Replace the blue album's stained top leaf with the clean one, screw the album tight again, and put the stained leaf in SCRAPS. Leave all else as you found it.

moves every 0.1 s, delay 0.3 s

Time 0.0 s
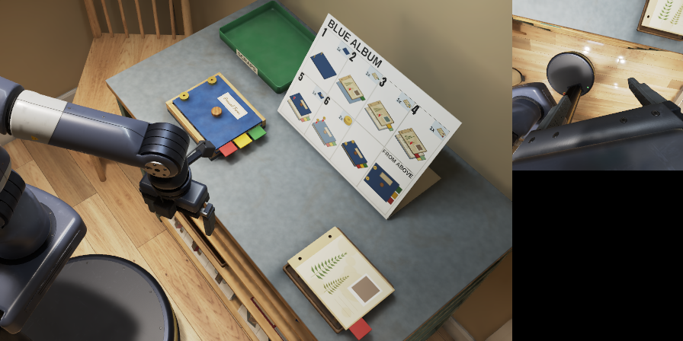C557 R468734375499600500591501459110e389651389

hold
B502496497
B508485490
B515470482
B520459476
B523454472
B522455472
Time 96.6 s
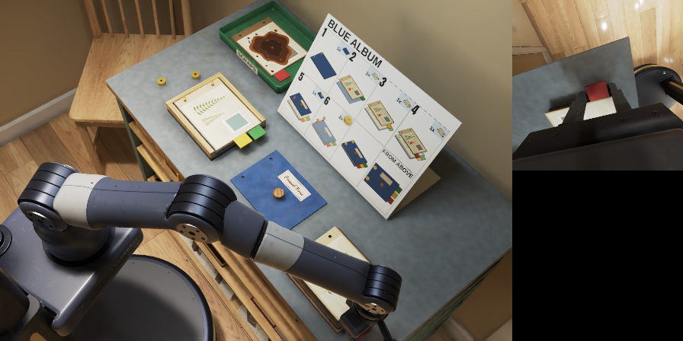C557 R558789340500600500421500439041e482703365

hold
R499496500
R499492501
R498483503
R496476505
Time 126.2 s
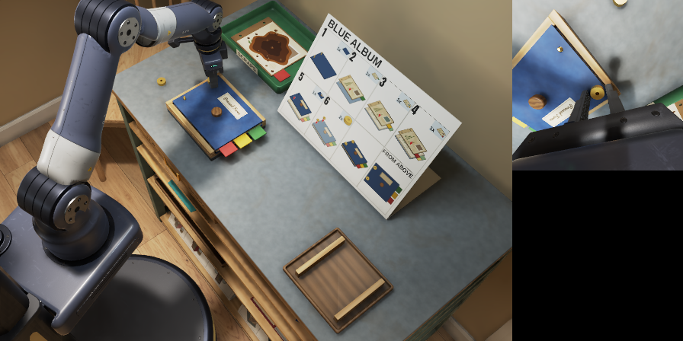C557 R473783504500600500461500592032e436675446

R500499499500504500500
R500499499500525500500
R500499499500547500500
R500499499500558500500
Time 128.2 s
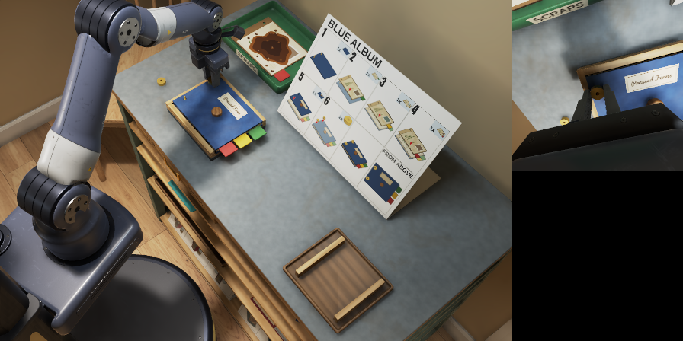C557 R473783504500600499555499417024e436675446

R500499499501559500500
R500499499501559500500
R500499499501559500500
R499499499501559500500
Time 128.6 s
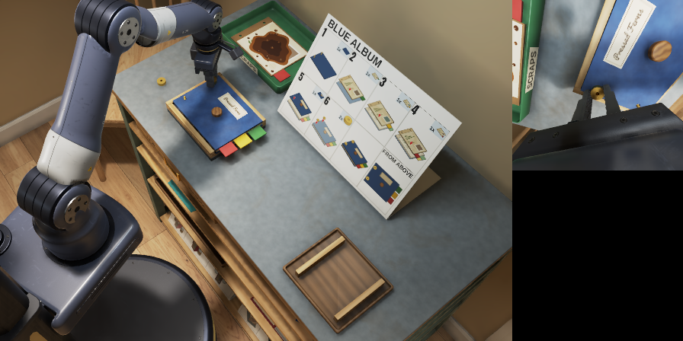C557 R473783504500600499469499405024e436675446

R499499499501556500510
R500499499501535500508
R500499499
R500499499500502500500
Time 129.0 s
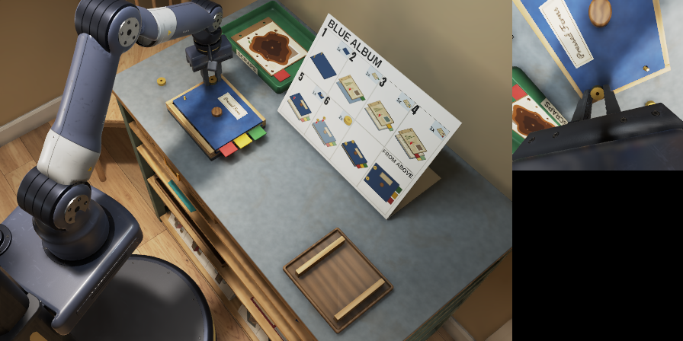C557 R473783504500600500407500464024e436675446

hold
hold
R500500499500475500500
R500499499500450500500
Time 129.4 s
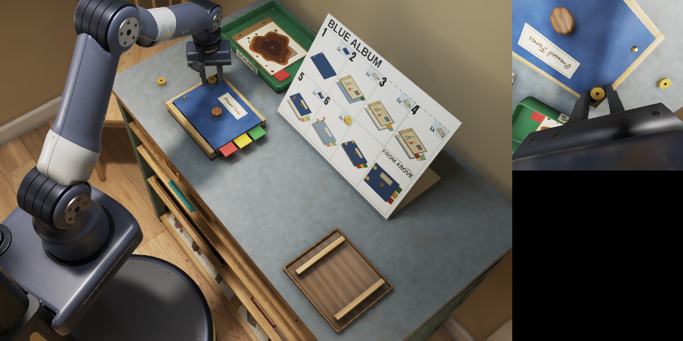C557 R473783504500600500400500494032e436675446

R500499499500441499500
R500499499500441499500
R499499499500440500500
R499499499500440500500
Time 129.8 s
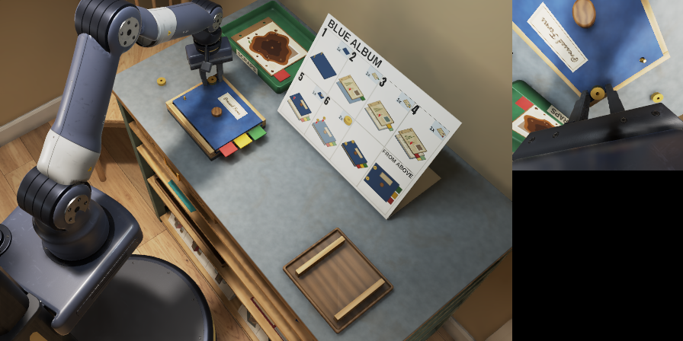C557 R473783504500600500409500459032e437675446

R500500499500441500500
R500500499500441500500
R500499499500441499500
R500499498500440499500
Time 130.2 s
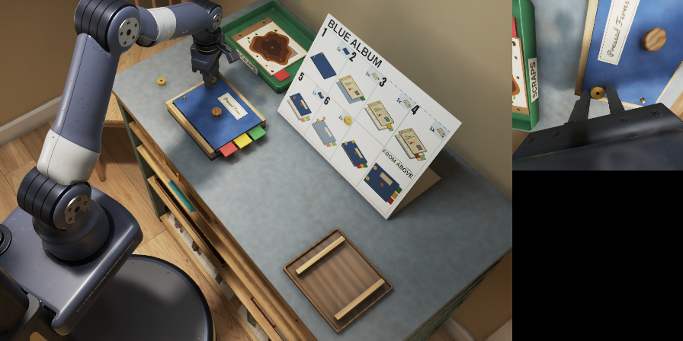C557 R473783505500600500474500403032e436675446

R500499499499440499500
R500499499499441500500
R499499499500441500500
R500500499500441500500
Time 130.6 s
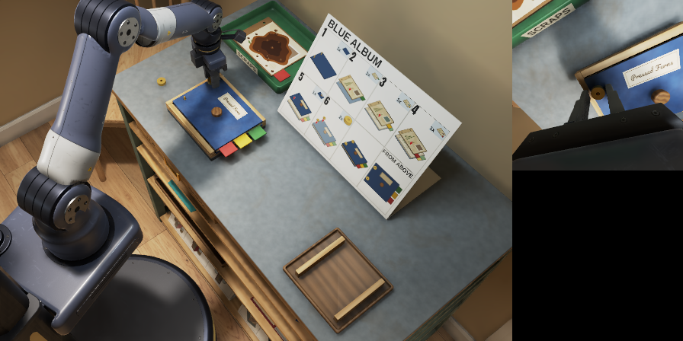C557 R473783504500600500559500419032e436675446

R500499499500440499500
R500499499500441499500
R500499499500440500500
R500500499500440500500
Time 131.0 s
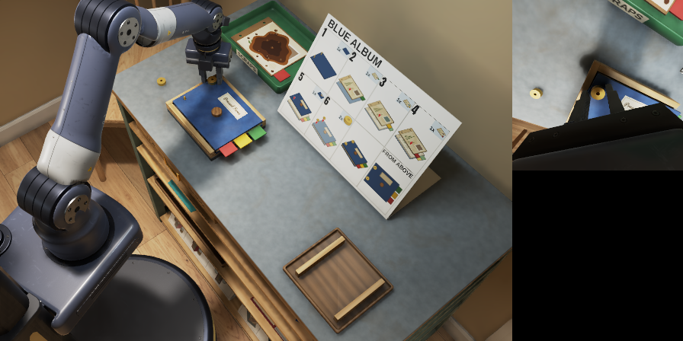C557 R473783504500600500600500495032e437675446

R500499499500440499500
R500499499500441499500
R499499499500441499500
R500499499500440500500
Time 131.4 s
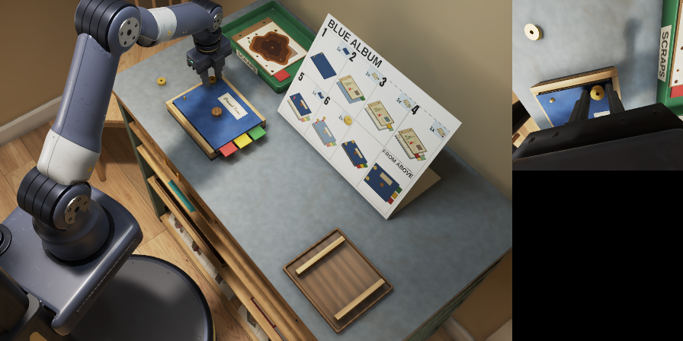C557 R473783504500600500566500575032e437675446

R500499499500441500500
R500500499500445499481
R499500499500465499500
R499499499500488500500
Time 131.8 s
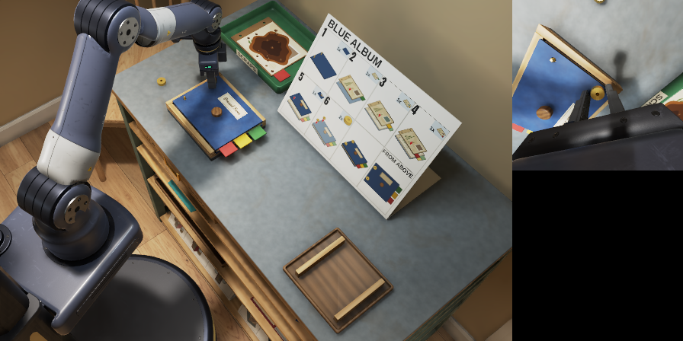C557 R473783504500600500483500598032e436675446

R500499499
R500499499500504500500
R500499499500525500500
R500499499500547500500
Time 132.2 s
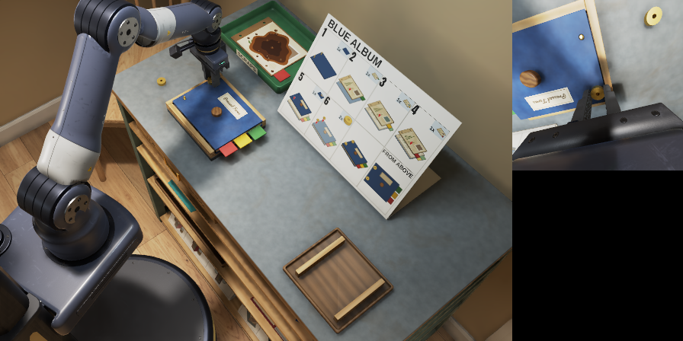C557 R473783504500600500435500576024e436675446

R500499499501557501500
R500499499501559501500
R500499499500560500500
R500499499500559500500
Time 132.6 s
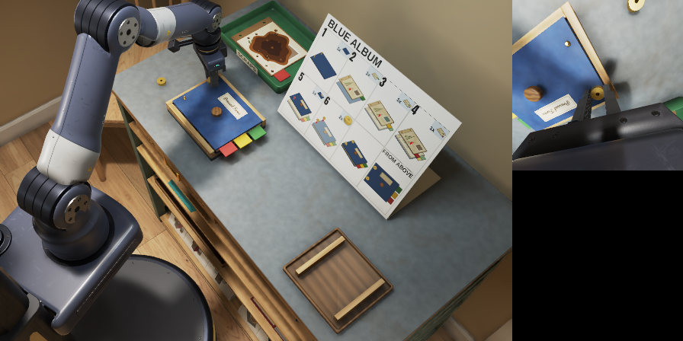C557 R473783504500600500466500594024e436675446

R500499499501559501500
R500499499501560501500
R500499499500560500500
R500499499500560500500
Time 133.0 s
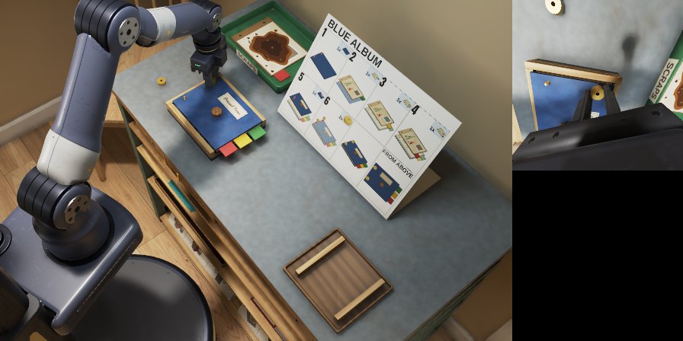C557 R473783504500600499552500586024e436675446

R499499499501560500500
R499499499501559501500
R500499499501559501500
R500499499500560501500
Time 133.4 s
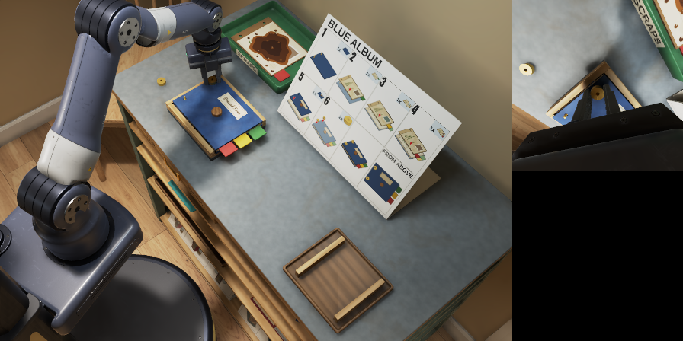C557 R473783504500600499599500513024e436675446

R500499499500560501500
R500499499501559501500
R500499499501559500500
R500499499501560500500
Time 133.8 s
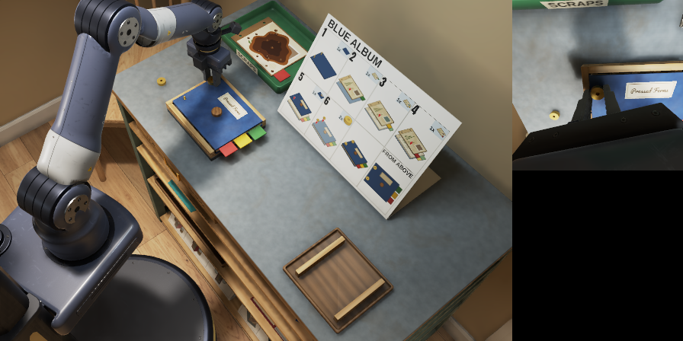C557 R473783504500600500572500431024e436675446

R499499499501560500500
R499499499501560501500
R500499499501559501500
R500499499501559500500
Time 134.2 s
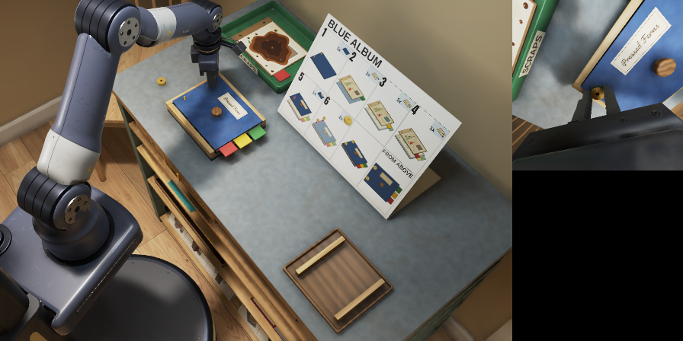C557 R473783504500600500492500400024e436675446

R500499499500559500500
R500499499500555500510
R500499499501535500508
hold
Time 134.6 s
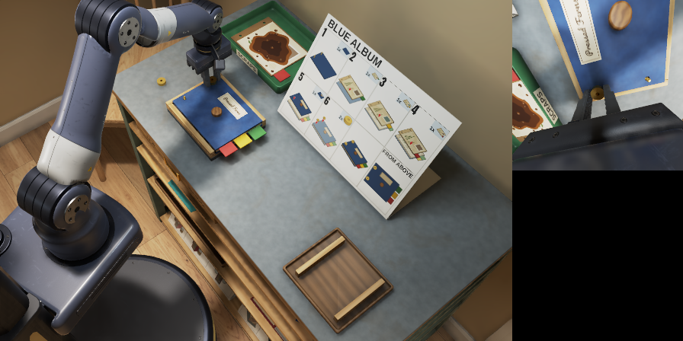C557 R473783504500600500417500444024e437675446

R500499499500502500500
hold
hold
hold
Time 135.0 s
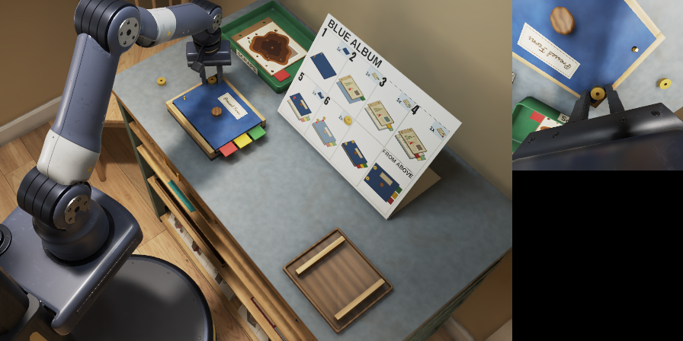C557 R473783504500600501400500494032e436675446

R499500499500475500500
R499500499500450500500
R500499499500442499500
R500499499500441499500
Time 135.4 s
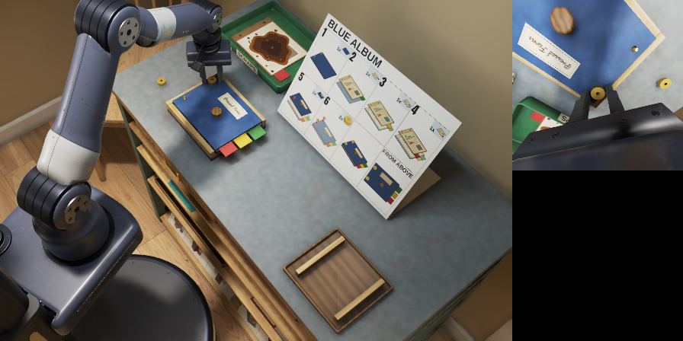C557 R473783504500600500401500490032e436675446

R500499499500440500500
R500499499499441500500
R500499499500441499500
R499499499500440499500
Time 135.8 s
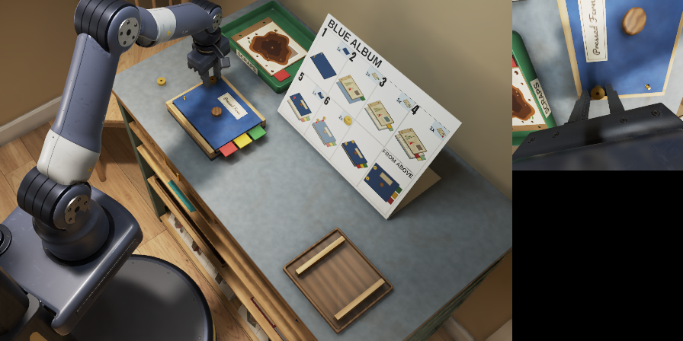C557 R473783504500600500444500417032e436675446

R500499498500441500500
R500499499499440500500
R500500499500440500500
R500500499500441499500
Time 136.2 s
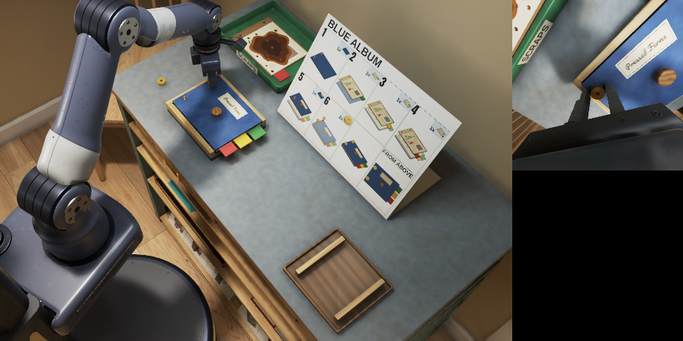C557 R472783504500600500529500404032e436675446

R500499499500441499500
R499499499500440500500
R500499499500440500500
R500499499500441499500
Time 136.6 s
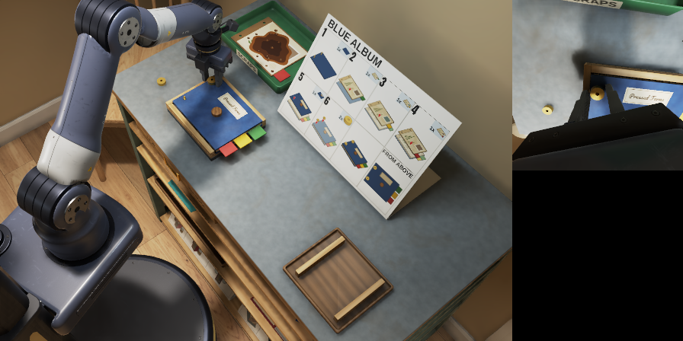C557 R473783504500600500593500463032e437675446

R500499499500440499500
R500499499500441499500
R500499499500441499500
R500499499499440499500
